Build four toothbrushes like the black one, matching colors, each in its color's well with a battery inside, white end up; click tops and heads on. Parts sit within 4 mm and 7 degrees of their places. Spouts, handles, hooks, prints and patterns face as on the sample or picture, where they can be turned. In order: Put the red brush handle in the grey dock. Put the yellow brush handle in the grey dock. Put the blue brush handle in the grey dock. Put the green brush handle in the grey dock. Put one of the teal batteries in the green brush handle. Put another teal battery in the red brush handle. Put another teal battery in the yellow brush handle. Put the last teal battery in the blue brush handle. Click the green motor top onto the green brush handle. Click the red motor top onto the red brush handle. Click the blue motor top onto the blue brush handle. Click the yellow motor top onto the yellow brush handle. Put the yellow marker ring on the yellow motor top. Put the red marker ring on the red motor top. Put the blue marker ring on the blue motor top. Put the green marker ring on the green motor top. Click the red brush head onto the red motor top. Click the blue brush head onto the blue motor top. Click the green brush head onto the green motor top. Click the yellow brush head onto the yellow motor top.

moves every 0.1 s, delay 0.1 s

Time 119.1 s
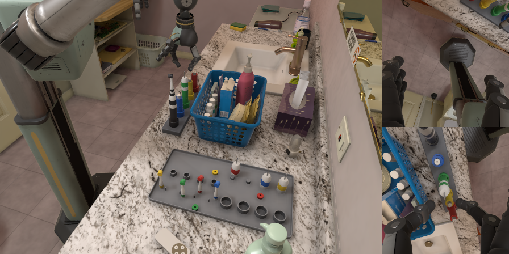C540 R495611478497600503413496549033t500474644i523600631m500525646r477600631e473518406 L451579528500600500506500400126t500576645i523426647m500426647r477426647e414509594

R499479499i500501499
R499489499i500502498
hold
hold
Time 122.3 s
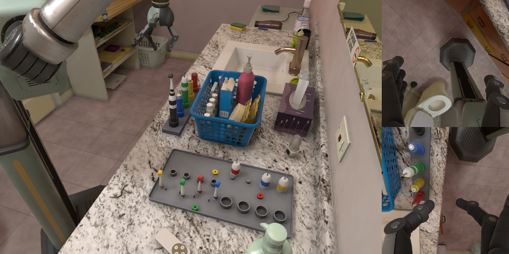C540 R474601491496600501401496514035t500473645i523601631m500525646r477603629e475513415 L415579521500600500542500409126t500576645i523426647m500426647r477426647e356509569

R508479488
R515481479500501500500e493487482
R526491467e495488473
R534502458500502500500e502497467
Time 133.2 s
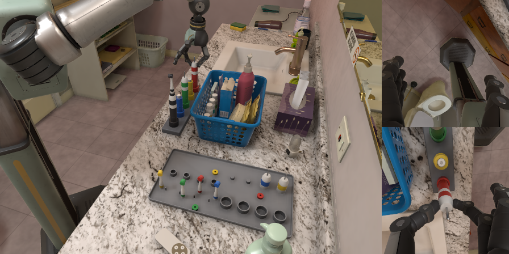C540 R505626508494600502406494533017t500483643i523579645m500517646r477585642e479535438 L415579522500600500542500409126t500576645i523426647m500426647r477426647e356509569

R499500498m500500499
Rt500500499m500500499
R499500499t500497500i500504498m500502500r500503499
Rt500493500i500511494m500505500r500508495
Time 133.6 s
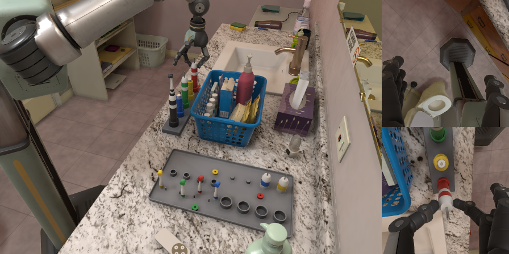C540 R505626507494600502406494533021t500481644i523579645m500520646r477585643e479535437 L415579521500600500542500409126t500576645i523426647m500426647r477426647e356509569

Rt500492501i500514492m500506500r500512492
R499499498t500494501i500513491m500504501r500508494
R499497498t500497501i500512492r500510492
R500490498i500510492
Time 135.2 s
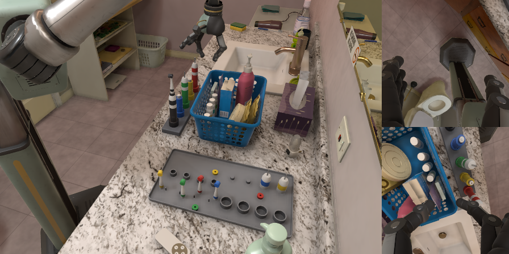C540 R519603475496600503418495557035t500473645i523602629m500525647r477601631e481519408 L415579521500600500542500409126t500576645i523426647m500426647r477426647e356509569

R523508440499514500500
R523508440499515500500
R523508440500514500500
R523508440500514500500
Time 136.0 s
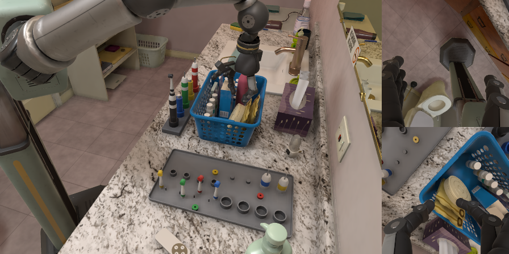C540 R540611423498600504449495586035t500473645i523602629m500525647r477601631e483526374 L415579521500600500542500409126t500576645i523426647m500426647r477426647e356509569

R524508440500512499500e500512484
R523509442500512499500e502512490
R522511444499511500500e504513497
R518519452499509500500
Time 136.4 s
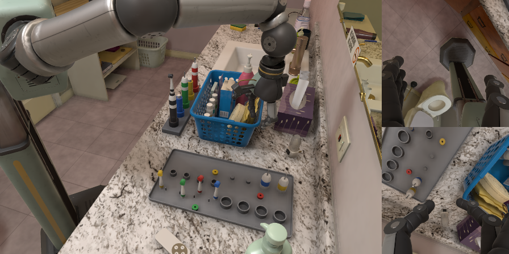C540 R551615397498600505466495594035t500473645i523602629m500525647r477601631e483532366 L415579521500600500542500409126t500576645i523426647m500426647r477426647e356509569

R515529462499508499500
R509538475500506499500e509529495
R504541486500505499500e508531494
R501534494
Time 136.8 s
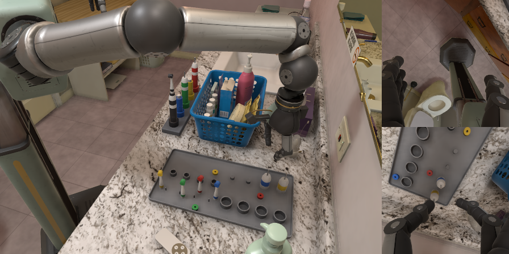C540 R558627380499600505478495597035t500473645i523602629m500525647r477601631e486541365 L415579521500600500542500409126t500576645i523426647m500426647r477426647e356509569

R499522499
R498510501
R498502501
hold
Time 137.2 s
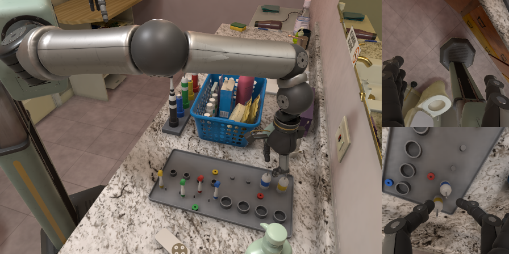C540 R559638378499600505480495598035t500473645i523602629m500525647r477601631e487548363 L415579521500600500542500409126t500576645i523426647m500426647r477426647e356509569

hold
R499498501500501500500
hold
R498503501
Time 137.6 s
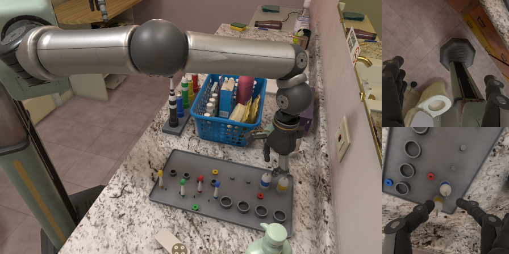C540 R559638378499600505481495598035t500473645i523602629m500525647r477601631e487548363 L415579521500600500542500409126t500576645i523426647m500426647r477426647e356509569

R497509502
R496516503e504513502
R498522502e504518501
R498524500499500500500e505519504
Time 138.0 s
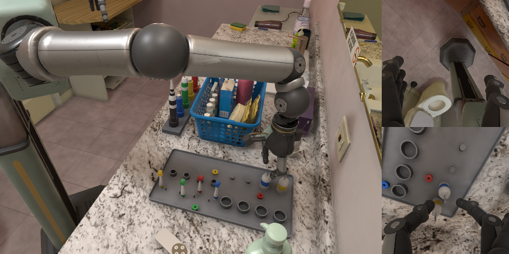C540 R558642379499600505481495598035t500473645i523602629m500525647r477601631e487550362 L415579521500600500542500409126t500576645i523426647m500426647r477426647e356509569

R499519500
R499512501t500503500m500496500r500502498
R498504500t500504500m500495500
R498500500t500504500m500495500
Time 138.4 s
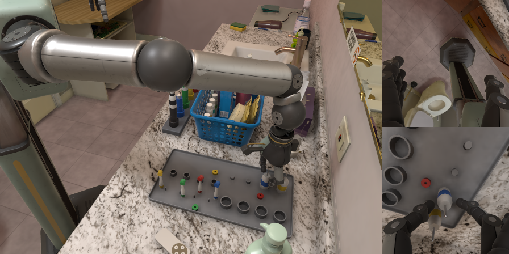C540 R558651379499600504481496598032t500474645i523602629m500524647r477601631e488556363 L415579521500600500542500409126t500576645i523426647m500426647r477426647e356509569

Rt500504500m500495500
Rt500504500m500495500
Rt500504500m500494500
Rt500504501m500494500
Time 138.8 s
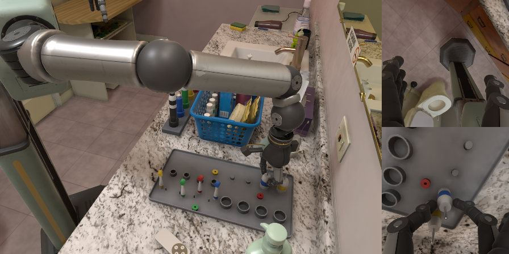C540 R558651379499600504481496598023t500478645i523602629m500518647r477600631e488556363 L415579521500600500542500409126t500576645i523426647m500426647r477426647e356509569

Rt500505499m500491497r500502498
R498494500t500517493i500498502m500474487r500499500
R498487500t500527486i500496503m500460474r500496503
R499473500t500530483i500494505m500458470r500494504
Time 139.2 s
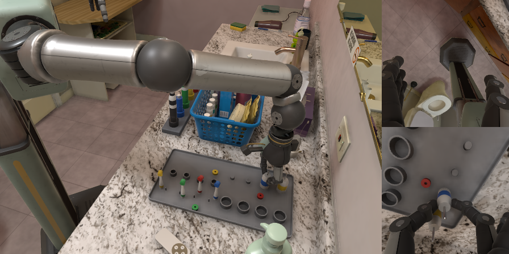C540 R558650379499600504481496598017t500480645i523601630m500515646r477598633e488556363 L415579521500600500542500409126t500576645i523426647m500426647r477426647e356509569

R499459501t500531483i500494505m500457470r500495504
R497447503500499500500t500530484i500494505m500457471r500497502
R495441505500497500500i500493505
R490443512500496500500i500493504r500499500
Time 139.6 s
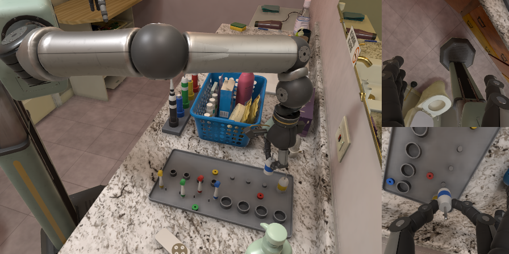C540 R558632380499600504480496598016t500482644i523594636m500515646r477590639e487549362 L415579521500600500542500409126t500576645i523426647m500426647r477426647e356509569

R482453521500497500500i500493504r500497502e492471501
R473464531500497501500i500493504r500495503e488471497
R465474540500496501500e488477495
R461482546500495501500i500495503e491484496
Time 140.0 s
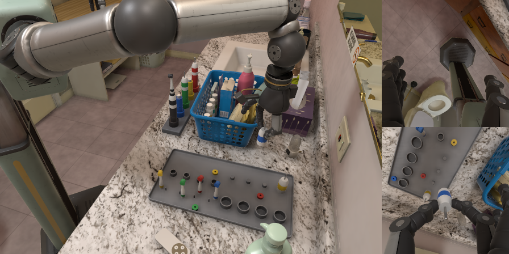C540 R549613390499600504474496597016t500482644i523586641m500515646r477586641e482536361 L415579521500600500542500409126t500576645i523426647m500426647r477426647e356509569

R460485549500495500500i500495503r500498501e492482501
R459486550500495500500e493482505
R459487549500495501500i500495503r500498501e495482510
R458487550501494501500e496480514
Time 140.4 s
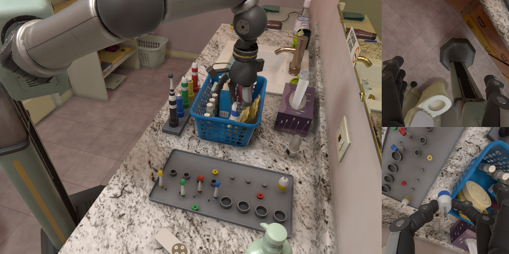C540 R533607411499600503467497594016t500482644i523581644m500515646r477584643e478528359 L415579521500600500542500409126t500576645i523426647m500426647r477426647e356509569

R459487550501494501500e498482517
R459486549501495501500e500486520
R459486550501495500500r500498501e501486523
R459487549501495500500e497480528
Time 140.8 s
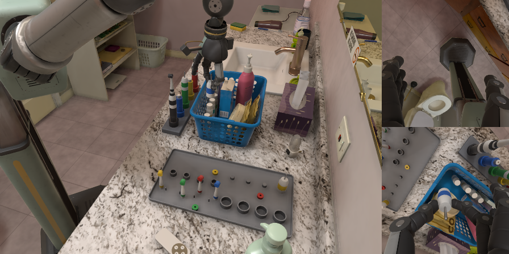C540 R515602432498600503460496591016t500482644i523578645m500515646r477583643e476521366 L415579521500600500542500409126t500576645i523426647m500426647r477426647e356509569

R459487549500495501500e496479531
R461491546500496501500e499487531
R465498542501496500500e503494529
R472510533501497500500e506501525
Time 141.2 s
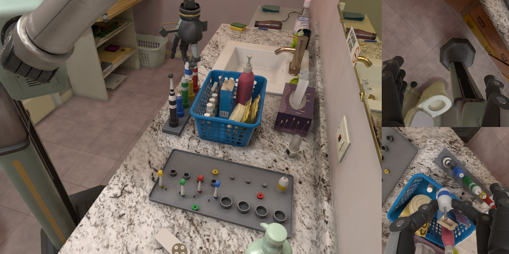C540 R498598453498600503454497588016t500482644i523578645m500515646r477581644e475513378 L415579521500600500542500409126t500576645i523426647m500426647r477426647e356509569

R480524524501497501500e510508521
R487537514e517520516
R494544506501498500500
R498542500
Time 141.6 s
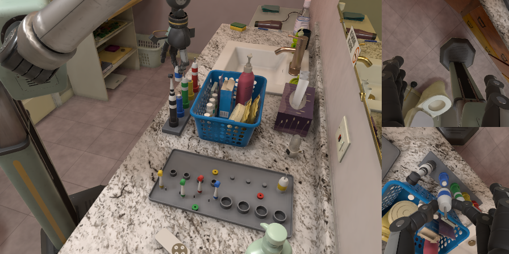C540 R490610463497600503450496587016t500482644i523578645m500515646r477581644e479516388 L415579521500600500542500409126t500576645i523426647m500426647r477426647e356509569

R499531498500499500500
R498517499
hold
R499500499
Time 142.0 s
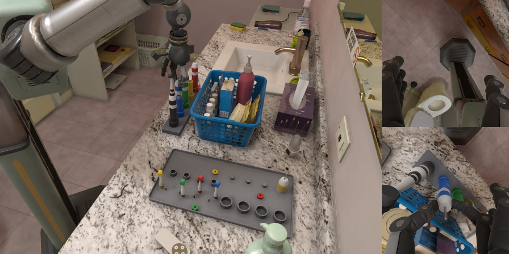C540 R490622463497600503449496586016t500482644i523578645m500515646r477581644e485523390 L415579521500600500542500409126t500576645i523426647m500426647r477426647e356509569

hold
hold
hold
hold
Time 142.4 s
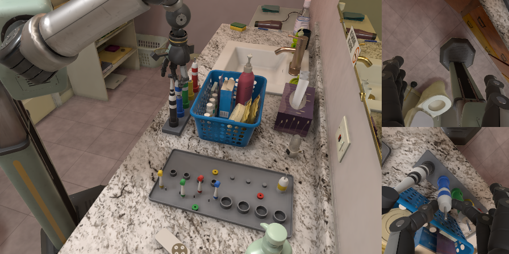C540 R490621463497600503449496586016t500482644i523578645m500515646r477581644e485524390 L415579521500600500542500409126t500576645i523426647m500426647r477426647e356509569

R499499500
hold
R499499500
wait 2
R500501499501500500500
R499503498
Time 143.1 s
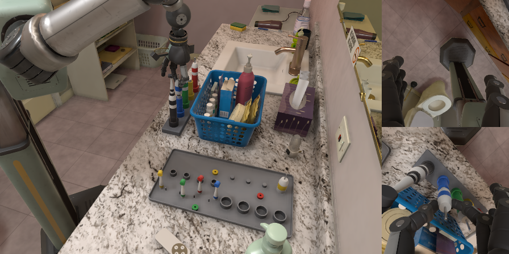C540 R490621463497600503449496586016t500482644i523578645m500515646r477581644e485524390 L415579521500600500542500409126t500576645i523426647m500426647r477426647e356509569

R499505498
R499505499
R499507499
R499510499
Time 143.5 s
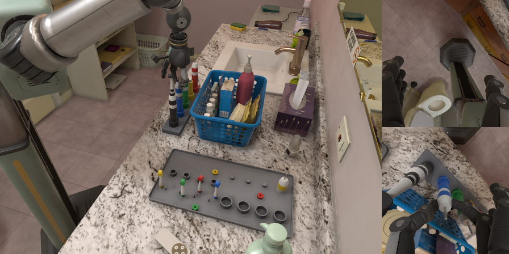C540 R490624463497600504449495586016t500482644i523578645m500515646r477581644e485525390 L415579521500600500542500409126t500576645i523426647m500426647r477426647e356509569

R500510499
R500508499
R499510498
R499513498500500500500
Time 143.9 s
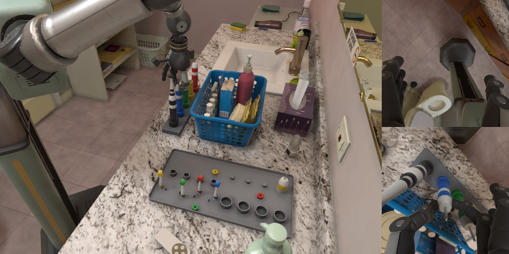C540 R491626463498600505449495586016t500482644i523578645m500516646r477581644e486527390 L415579521501600500542500409126t500576645i523426647m500426647r477426647e356509569

R499515498
R499517497
R499517497
R499516497
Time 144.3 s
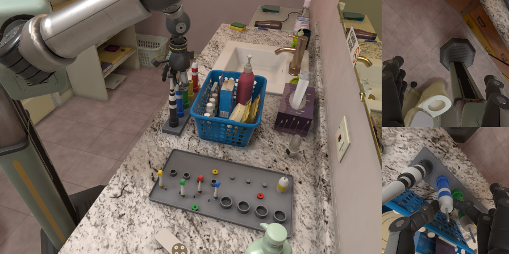C540 R491627464499600505449495586016t500484642i523578645m500517645r477581644e487527390 L414579521501600500542500409126t500576645i523426647m500426647r477426647e356509569

R499511497
R498505496
R498501497e498497501
R499497498
R498496498
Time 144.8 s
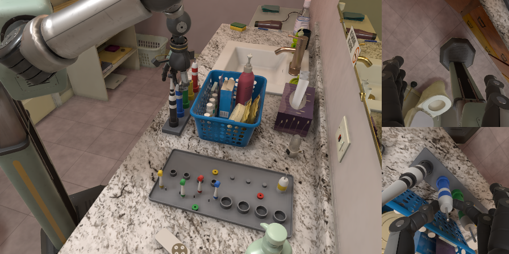C540 R491627463498600505449495586016t500483643i523578645m500517646r477581644e486527390 L415579521500600500542500409126t500576645i523426647m500426647r477426647e356509569

R498495498
hold
R499498499
hold
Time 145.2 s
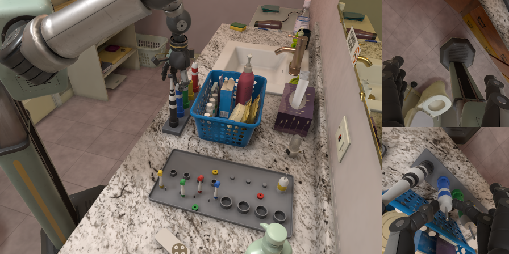C540 R490625463498600505449495586016t500483643i523578645m500516646r477581644e486526390 L415579521500600500542500409126t500576645i523426647m500426647r477426647e356509569

hold
R499501499t500515494m500475489
R499503499t500499500m500499500
Rm500501500
hold
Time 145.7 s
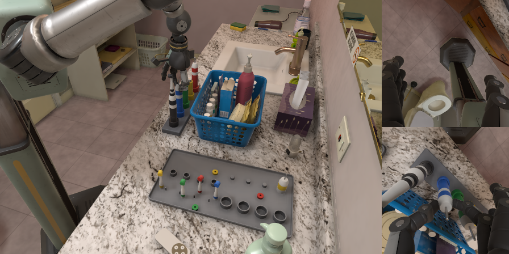C540 R491626463498600504449495586018t500482644i523578645m500517646r477581644e486526390 L415579521500600500542500409126t500576645i523426647m500426647r477426647e356509569

Rt500500499
Rt500499500m500500499
Rt500495500i500502499m500504500r500501499
Rt500492501i500513493m500507500r500511493
R499499499i500516491r500516490
R499497499t500496501i500515491
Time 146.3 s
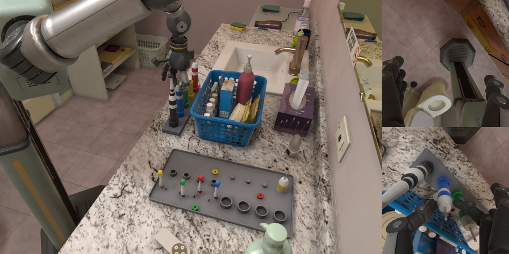C540 R491626463498600504449495586027t500477644i523581644m500522646r477584642e486526390 L415579521500600500542500409126t500576645i523426647m500426647r477426647e356509569

R499490499i500512491r500511492
R500482498i500509492r500506494
R503470495500501499500i500507494r500505496
R506462491500502499500r500504497
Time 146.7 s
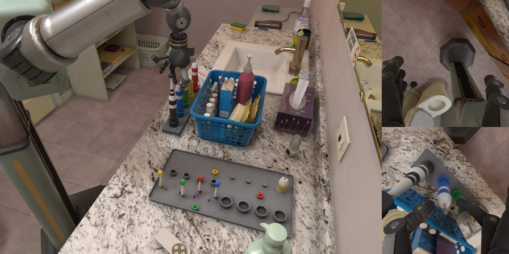C540 R491622463498600504449495586035t500473645i523598633m500526646r477599632e485525389 L415579521500600500542500409126t500576645i523426647m500426647r477426647e356509569

R513465484500502499500e488484483
R521474475500502499500r500502498e490489479
R531486465500503499500r500501499e494499473
R538497457500504499500e496506470
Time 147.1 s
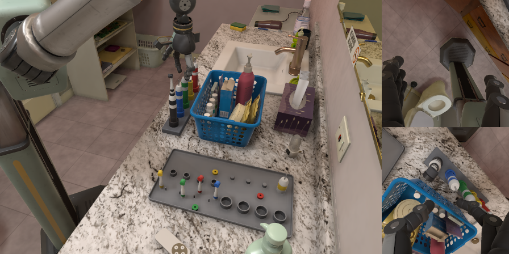C540 R496608456500600505451496587035t500473645i523602629m500526646r477602629e480518381 L415579521500600500542500409126t500576645i523426647m500426647r477426647e356509569

R541504453501505498500e497510470
R542506452500505497500e497511472
R541506452500505497500e497511476
R541506453500505497500e497511480
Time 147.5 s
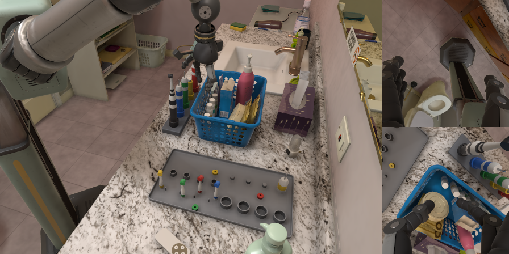C540 R515609437502600506457496590035t500473645i523602629m500526646r477602629e478522367 L415579521500600500542500409126t500576645i523426647m500426647r477426647e356509569

R541506453500506497500e498511483
R542506452500506497500e499511486
R542506452501506497500e500509490
R542506453501506497500e503514492
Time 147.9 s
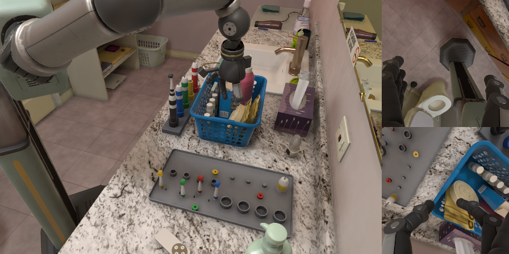C540 R533611416506600506465496594035t500473645i523602629m500526646r477602629e477527359 L415579521500600500542500409126t500576645i523426647m500426647r477426647e356509569

R542505452500505497500e506516496
R541507452500505497500
R542507453500505497500e511516506
R540510455500505497500e514519511
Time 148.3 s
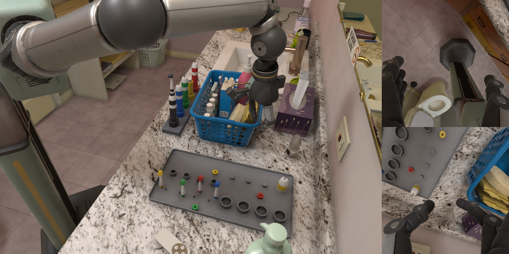C540 R552614395510599507472496596035t500473645i523602629m500526646r477602629e479533356 L415579521500600500542500409126t500576645i523426647m500426647r477426647e356509569

R534518463500504497500e515523512
R527527471500503498500e515526513
R516536481500502498500e512528506
R508541489500502498500e508527501
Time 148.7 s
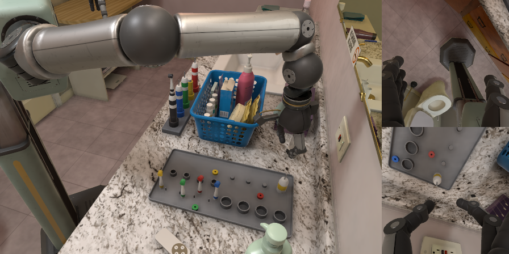C540 R567623378512599507478495597035t500473645i523602629m500526646r477602629e485542361 L415579521500600500542500409126t500576645i523426647m500426647r477426647e356509569

R503534496e504523498
R500522500e503518499
R498510501
hold
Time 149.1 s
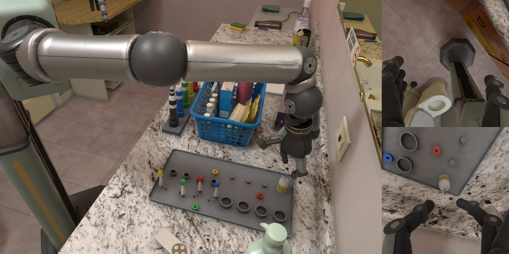C540 R570637375514599507480496598035t500473645i523602629m500526646r477602629e487552360 L415579521500600500542500409126t500576645i523426647m500426647r477426647e356509569

hold
hold
hold
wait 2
R497498501
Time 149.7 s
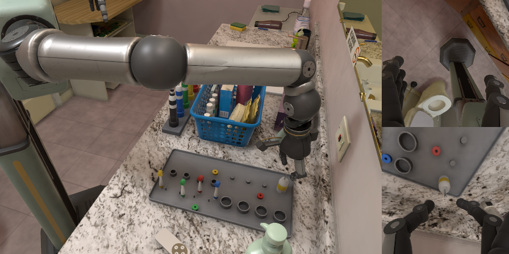C540 R570638375514599507480496598035t500473645i523602629m500526646r477602629e487553360 L415579521500600500542500409126t500576645i523426647m500426647r477426647e356509569

hold
R498498501
hold
hold
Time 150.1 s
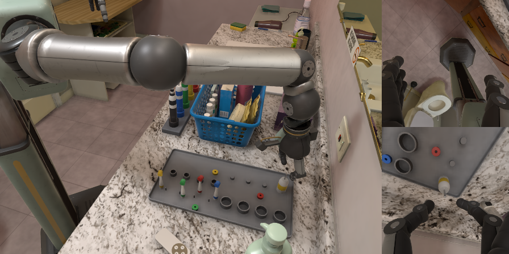C540 R570638375514599507480496598035t500473645i523602629m500526646r477602629e486553360 L415579521500600500542500409126t500576645i523426647m500426647r477426647e356509569

R498506501
R497514501
R498521500
R498523500
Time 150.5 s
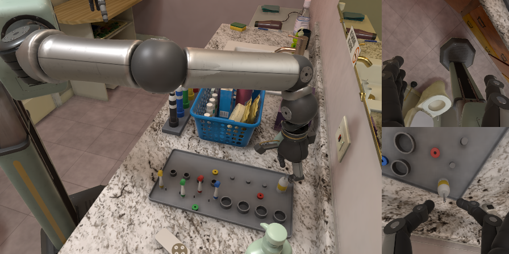C540 R569642376514599507480496598035t500473645i523602629m500526646r477602629e487554359 L415579521500600500542500409126t500576645i523426647m500426647r477426647e356509569

R498521500500501500500e503517503
R498515500t500501500m500499500
R498508500500500500500t500504500m500496500
R499502501
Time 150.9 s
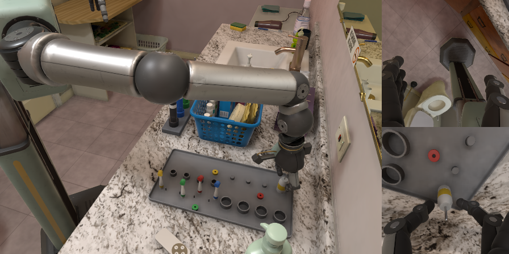C540 R569651375514599507481496598033t500474645i523602629m500525646r477602629e487560360 L415579521500600500542500409126t500576645i523426647m500426647r477426647e356509569

Rt500504500m500496500
Rt500504500m500496500
Rt500504500m500496500
Rt500504500m500496500
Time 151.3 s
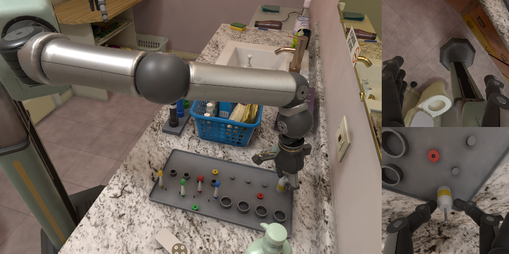C540 R570652376514599507480496598025t500478645i523602629m500520646r477602629e488561360 L415579521500600500542500409126t500576645i523426647m500426647r477426647e356509569

Rt500504500m500496500
R498497500t500499500m500501500
R498490500t500510496i500498502m500483493r500498502
R498479501t500522490i500494505m500467482r500494505
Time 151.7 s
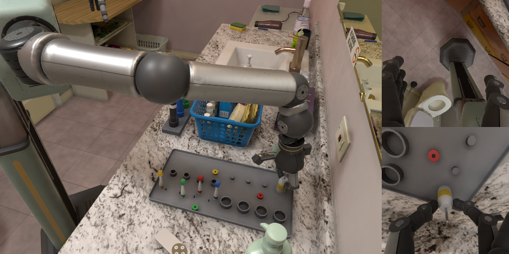C540 R569651375514599507480496598022t500480645i523602629m500519646r477602629e488560360 L415579521500600500542500409126t500576645i523426647m500426647r477426647e356509569

R498464501500499500500t500530484i500494505m500458473
R498451501500498500500i500494505m500460474r500494505
R498440501500497500500t500529484i500494505m500460474r500494505
R497437504500496500500t500529485i500493505r500493505
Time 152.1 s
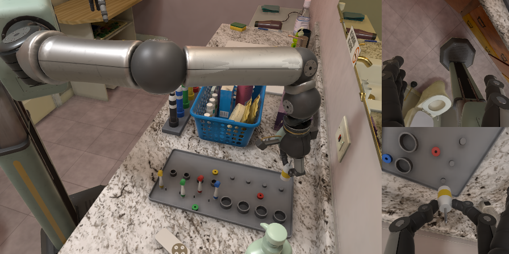C540 R569634375514599508478495598016t500482644i523596635m500516645r477596635e486554359 L415579521500600500542500409126t500576645i523426647m500426647r477426647e356509569

R493442512500496500500i500493505r500494505
R487452521500496501500e495471507
R479464533500496501500i500495503m500459474r500497502e491471501
R472476544499496501500e490477497
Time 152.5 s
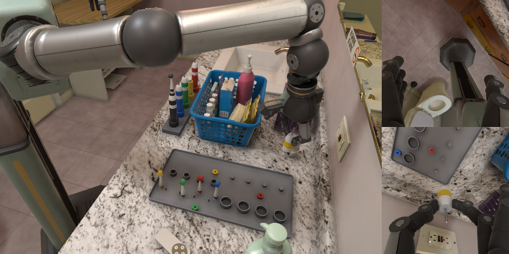C540 R566611382513599509472495596016t500482644i523589640m500516645r477589640e485542361 L415579521500600500542500409126t500576645i523426647m500426647r477426647e356509569

R466485552499495501500e491485496
R465489556500494500500i500497501r500502499e494485501
R465493556501493500500e497487506
R466492557501493501500i500497502e500488511
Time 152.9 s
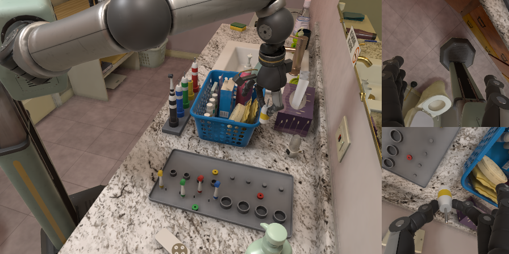C540 R552605404513599509465496594016t500482644i523584642m500516645r477587642e480534359 L415579521500600500542500409126t500576645i523426647m500426647r477426647e356509569

R466492556501494501500i500495502e500484517
R465492557500493500500e501483521
R464492556500493500500i500498501e503487523
R465491556501493500500i500498501e505490526
